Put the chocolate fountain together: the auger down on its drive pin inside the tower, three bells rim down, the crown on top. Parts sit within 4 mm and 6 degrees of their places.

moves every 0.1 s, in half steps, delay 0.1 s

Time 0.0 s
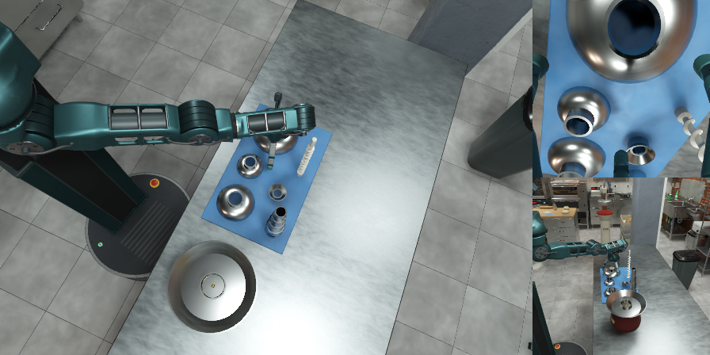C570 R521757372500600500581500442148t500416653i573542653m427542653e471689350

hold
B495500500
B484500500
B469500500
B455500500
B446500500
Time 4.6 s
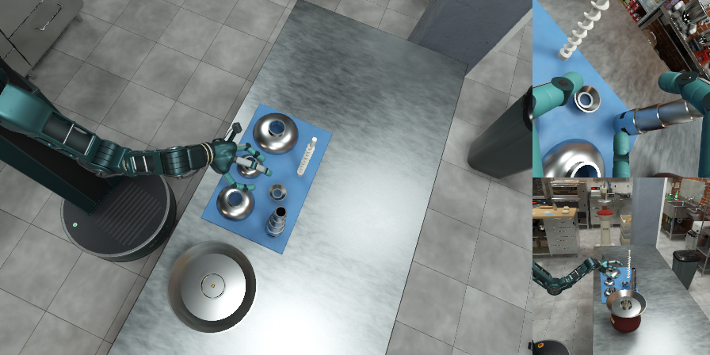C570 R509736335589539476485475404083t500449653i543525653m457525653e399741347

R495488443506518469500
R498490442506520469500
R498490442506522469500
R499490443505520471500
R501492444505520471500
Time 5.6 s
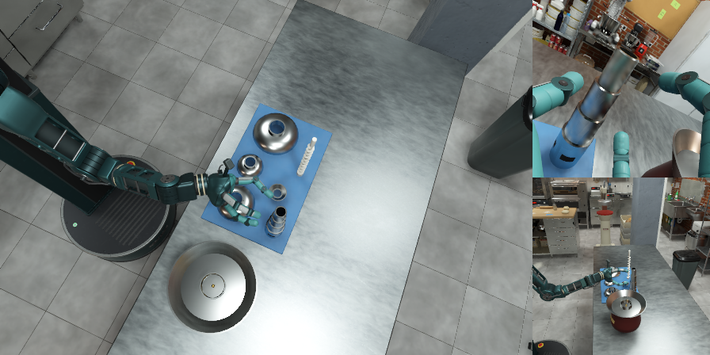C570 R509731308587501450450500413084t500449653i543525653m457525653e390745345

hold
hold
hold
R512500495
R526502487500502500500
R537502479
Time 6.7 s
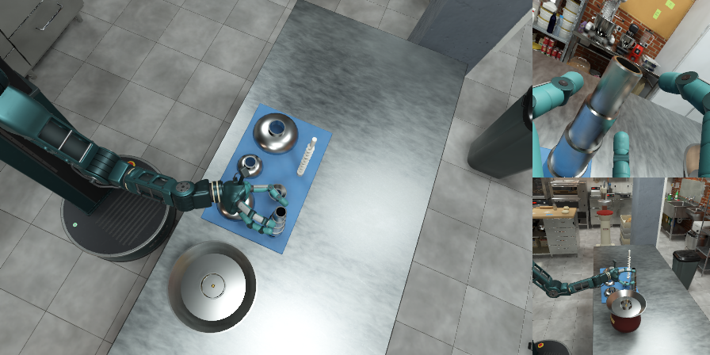C570 R519731304586500449449500414084t500449653i543525653m457525653e400739342

hold
hold
Rt500512500i490494500m510494500
Rt500516502i488493501m513493500
Rt500516501i488493500
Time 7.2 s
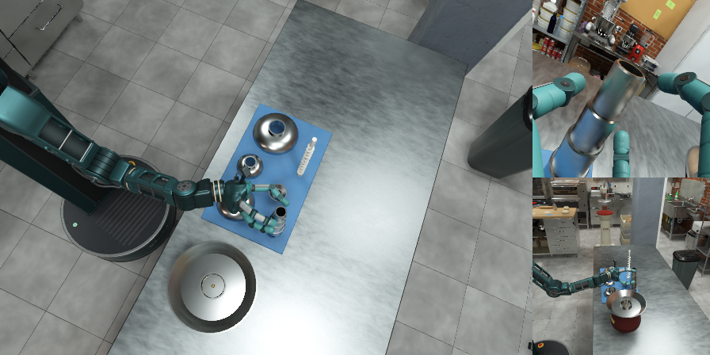C570 R519731304586500449449500414068t500458653i537521653m463521653e400739342

Rt500516500i488493499
Rt500517498i490494499
Rt500518497
Rt500519496i495497499m502499499
Rt500521494i491495498m504498498
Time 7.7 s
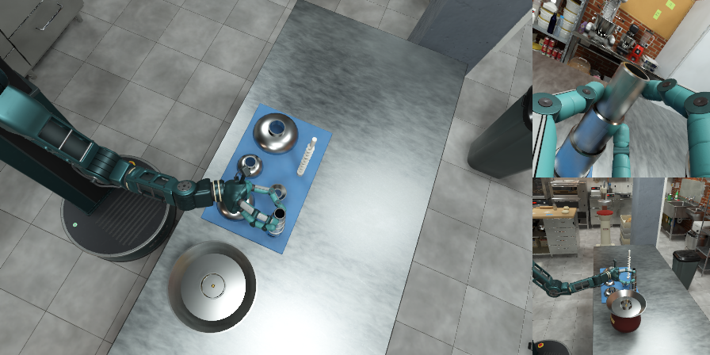C570 R519730304586500449449500414048t500472655i528516653m468519653e400739342

Rt500523492i488493497m506497498
Rt500527488i486492496m507496497
Rt500528487i485491495m509495498
Ri484491493m510494497
R501500498
R501490498
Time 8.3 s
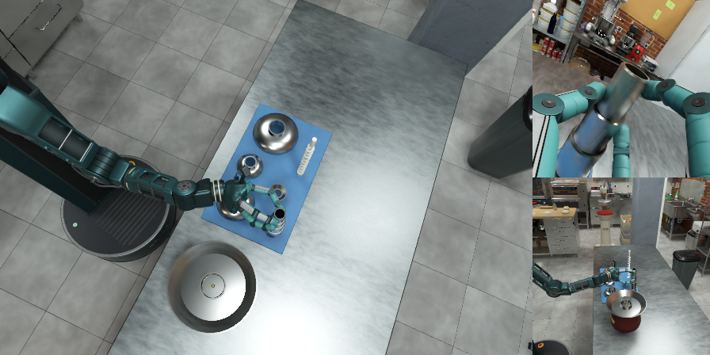C570 R519730304586500449449500414046t500473655i526515653m468518652e400739342

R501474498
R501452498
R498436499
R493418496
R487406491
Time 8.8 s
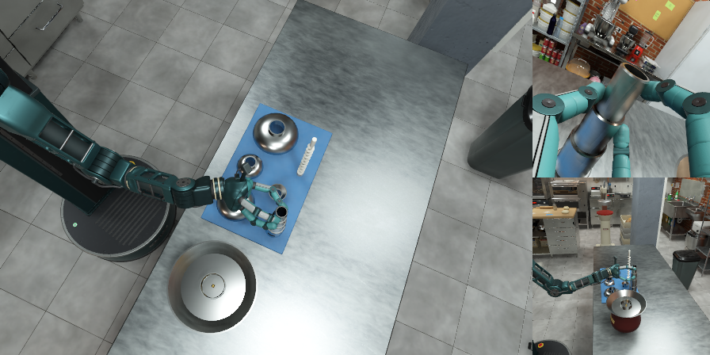C570 R520721304586500449449500414046t500473655i526515653m468518652e402738341

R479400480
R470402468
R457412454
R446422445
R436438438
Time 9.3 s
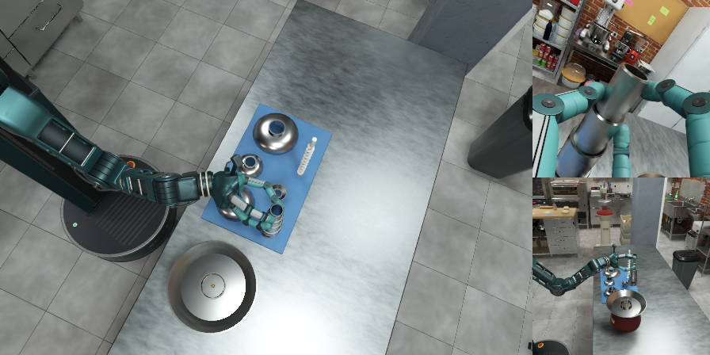C570 R512696295586500449449500414045t500473655i525514653m468518652e405733333

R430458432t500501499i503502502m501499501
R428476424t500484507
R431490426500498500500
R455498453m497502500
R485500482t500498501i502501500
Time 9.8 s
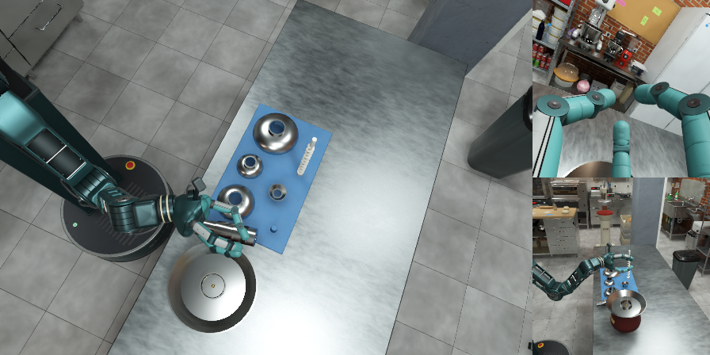C570 R493687277586500449449500414035t500482652i522513652m471517653e398732322

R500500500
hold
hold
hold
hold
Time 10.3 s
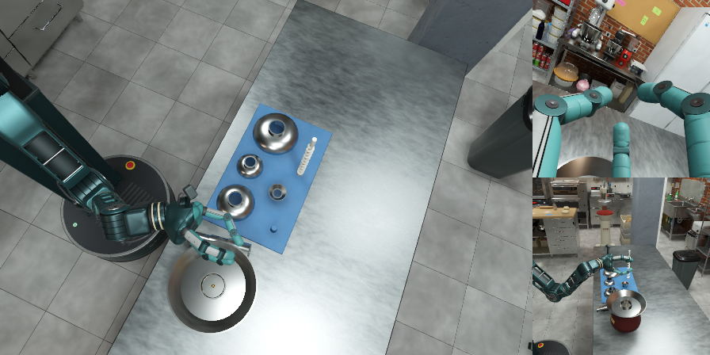C570 R493687276586500449449500414038t500480652i524514652m470517652e398732322

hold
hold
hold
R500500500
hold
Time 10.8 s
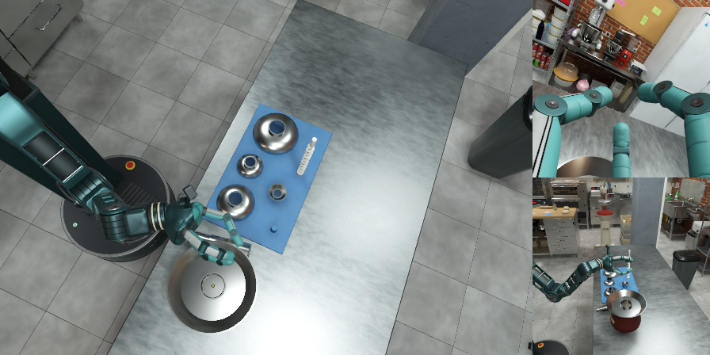C570 R493687276586500449449500414038t500480652i524514652m470517652e398733322

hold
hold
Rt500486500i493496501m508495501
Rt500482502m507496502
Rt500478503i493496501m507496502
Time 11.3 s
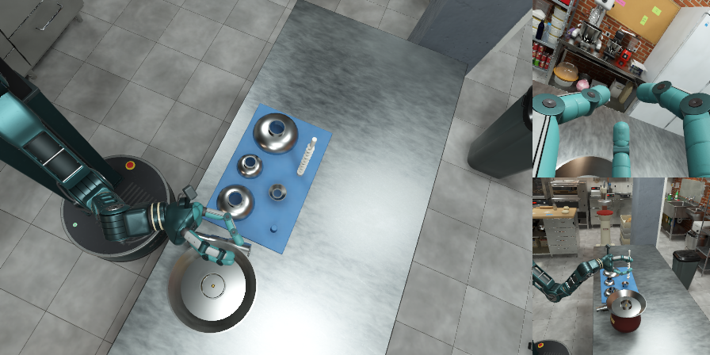C570 R493687276586500449449500414038t500470653i520511653m474515653e398733322

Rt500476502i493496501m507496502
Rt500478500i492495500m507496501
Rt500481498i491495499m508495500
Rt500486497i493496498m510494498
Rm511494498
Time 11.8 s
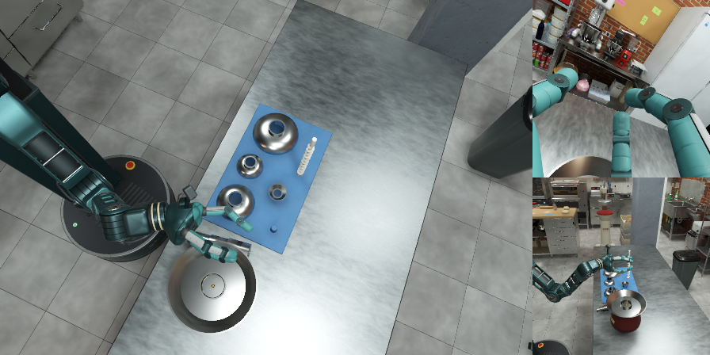C570 R493687276586500449449500414043t500439654i509505653m484509655e398732322

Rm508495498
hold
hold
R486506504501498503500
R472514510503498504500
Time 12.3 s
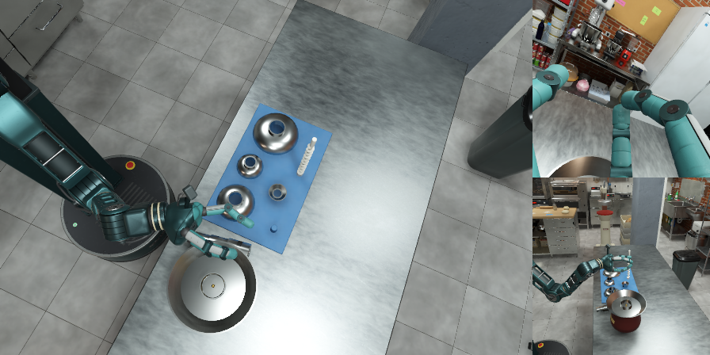C570 R492688277587501450450500413039t500435652i508504652m492505653e397733322

R452528517503498506500
R439542524505496512500
R430556528507494517500
R426568528509494521500
R426576528512492525500
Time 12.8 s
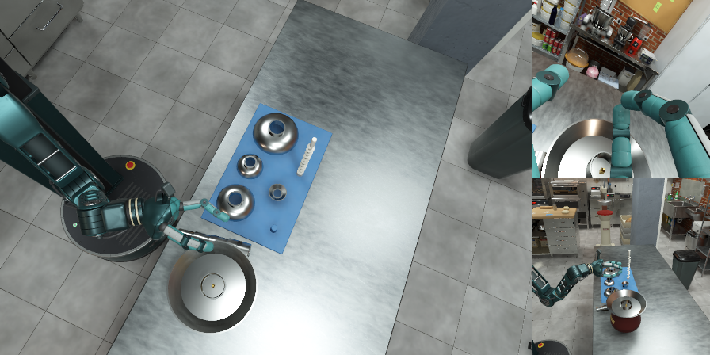C570 R476701283587514454453499412039t500435652i508504652m492505653e386741327

R431580526512490527500
R435582524511490529500
R439584524511490529500
R442588523511492529500
R446590520513492530500
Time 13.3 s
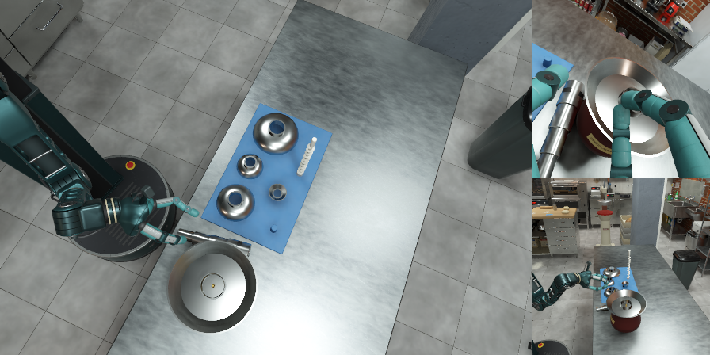C570 R458724290584540464461497408039t500435652i508504652m492505653e375747332

R448592520514490528500
R451596519512490527500
R455596516511492526500
R460596515510494524500
R468592512507494520500
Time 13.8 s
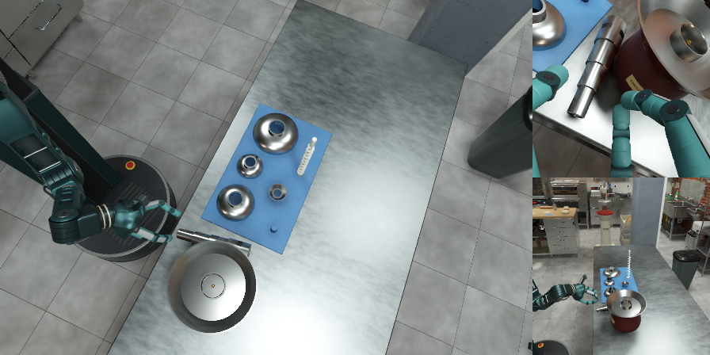C570 R445750295574563476469499405039t500435652i508504652m492505653e368750339

R476582510506496515500
R490562506504498509500
R500540500503498506500
R503520499
hold
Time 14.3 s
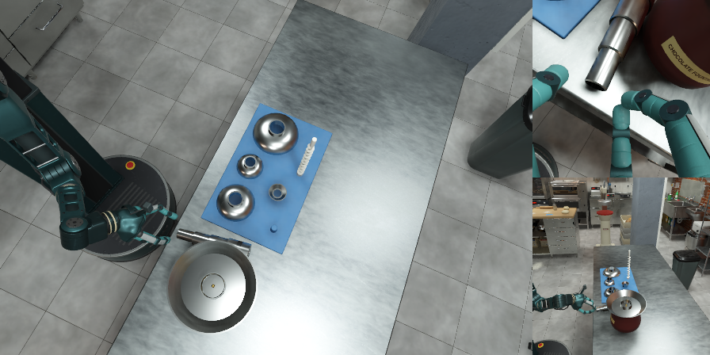C570 R442765296569569480472500404039t500435652i508504652m492505653e366751343

hold
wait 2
R508506498
R516516495
R526526494
R532530492
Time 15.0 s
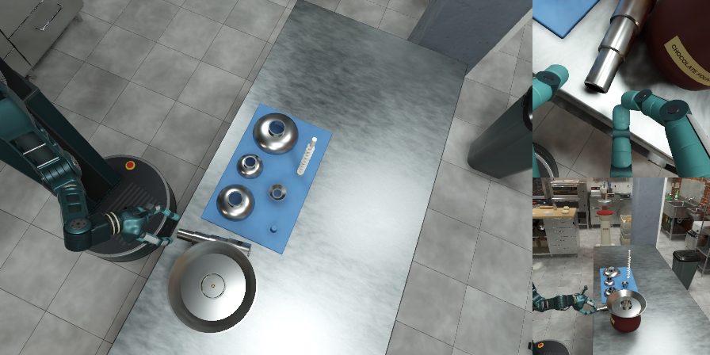C570 R444767296569569480472500404039t500435652i508504652m492505653e367751342

R532530495
R529526497
R521520503
R512510507
R505504507
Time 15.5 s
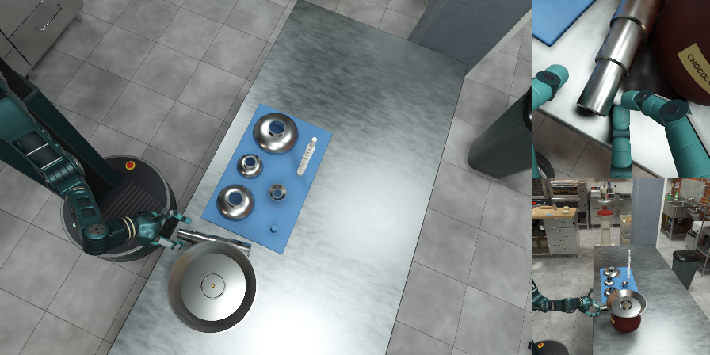C570 R452774295569570480472500404039t500435652i508504652m492505653e369750341

hold
hold
hold
Rt500526500
Rt500524501
R500500500t500523500
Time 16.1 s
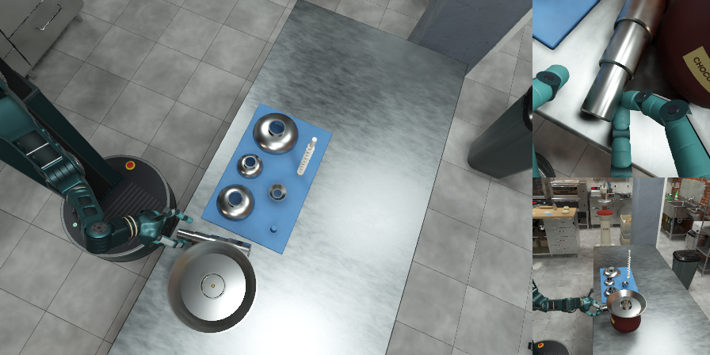C570 R452774296569569480472500404031t500447653i508504652m492505653e369751342

Rt500519500
Rt500516499
Rt500519498i499499500m501499499
Rt500522495i497498499m503498498
Rt500525492i495497498m505497497
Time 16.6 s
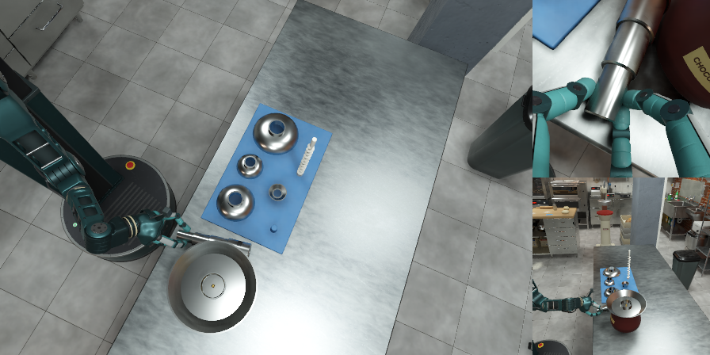C570 R452774296569569480472500404022t500464655i509505654m491505653e369750342

Rt500528490i493496497m507496497
Ri491495495m508495495
Rt500528489i489494494m510494494
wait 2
R502492501500502500500
R501484503
R502480505498504499500
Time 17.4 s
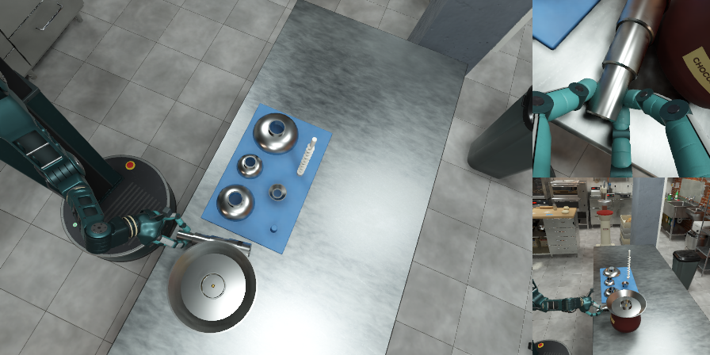C570 R452773296569569480472500404021t500464655i509505654m491505653e369750342

R501476507498504499500
R502474508500504500500
R502472508499504497500
R504470509499506497500
R503468511499508497500
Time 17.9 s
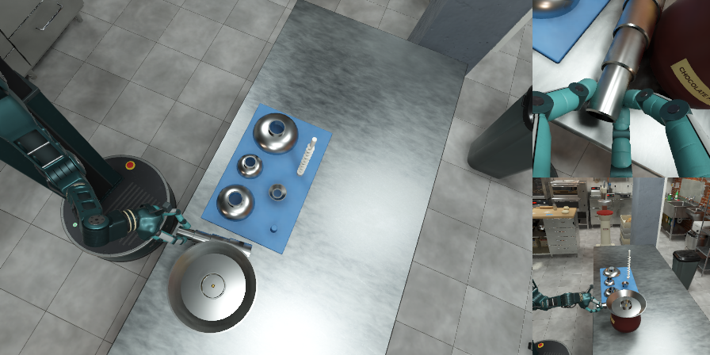C570 R453767298569569476468500405021t500464655i509505654m492505653e369751343

R505466512499508497500
R506464515499508497500
R506464515497508496500
R504464514498508495500
R507464513500506496500
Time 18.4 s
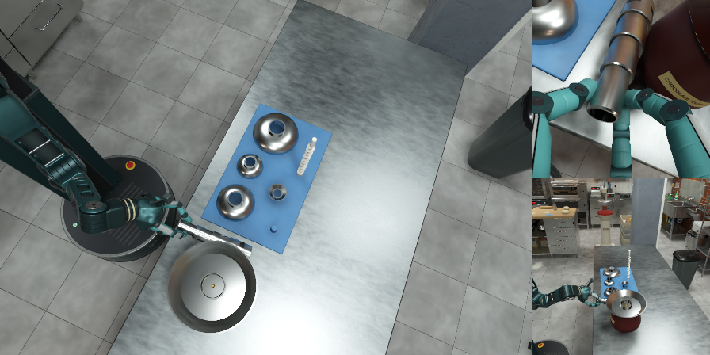C570 R454757301568567470461499408021t500465654i510506654m491505653e369751345

R507464513499504497500
R506468510498504499500
R503474506
R503484504501502498500
hold
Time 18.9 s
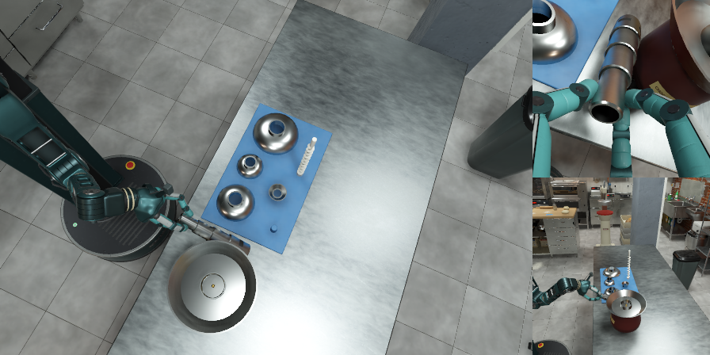C570 R456749303568566467457499410021t500465654i510506654m491505653e371750344

hold
hold
R501490498
R503478499497500496500
R505470498
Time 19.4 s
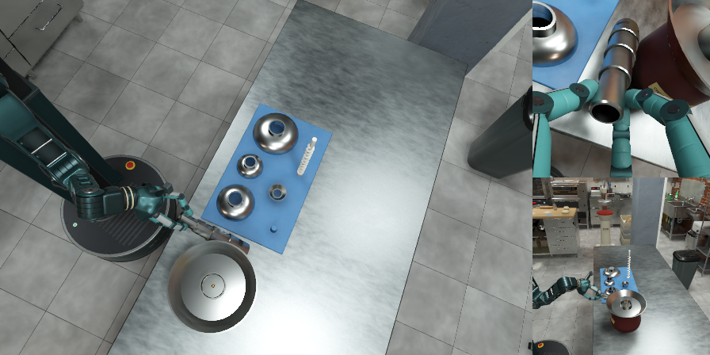C570 R456748303568566467457500410021t500466654i510506654m491505653e372750343

R504466500497500494500
R505464498498500492500
R507464499496500491500
R508464498496500491500
R508464498496500491500
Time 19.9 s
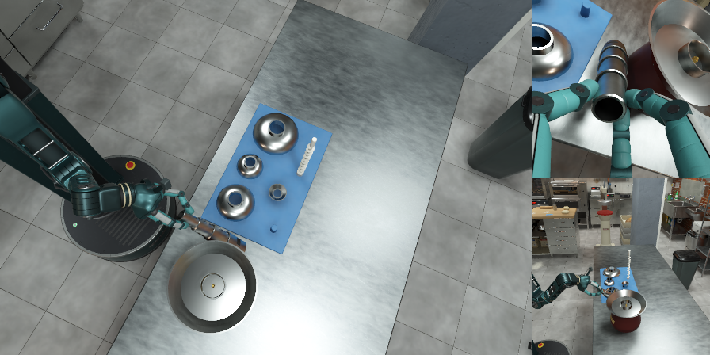C570 R458739303572560465457499410021t500466654i510506654m490506653e375749341

R509466496496500491500
R509468496496498491500
R508470498498498492500
R506472497498500492500
R506474497497500494500
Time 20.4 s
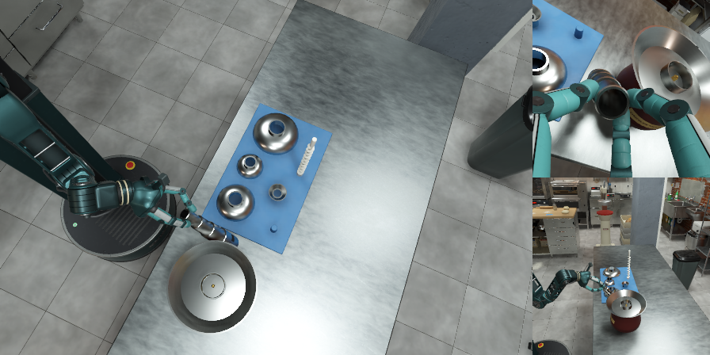C570 R461731302576554464457500410022t500466654i511506655m490506653e378748338

R509474496497500494500t500509498i495497497m504498499
R509476496498500495500t500515496i492496495m506496498
R506480497498500495500t500521494i491495494m509495497
R504482497t500525491i489493493m511493495
R504484497t500527489m513493494
